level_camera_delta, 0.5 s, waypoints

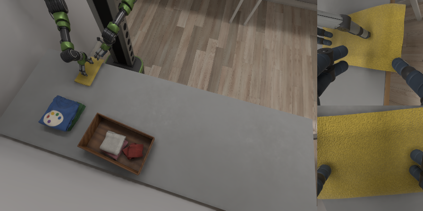R -558 1022 686, -1 100 -5, -29 -5 -96, 108, tips 0 -63 146, 12 61 147, -12 62 147. L -469 989 776, -65 67 -36, 22 62 75, 59, tips 0 39 145, 12 -38 147, -12 -38 147. Base. Camera 1835, 1 94 34, 100 -1 0

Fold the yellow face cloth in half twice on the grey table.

R491493508488497486472t500516500i500485500m500483500 L500500500500500500501t500500500i500500500m500500500
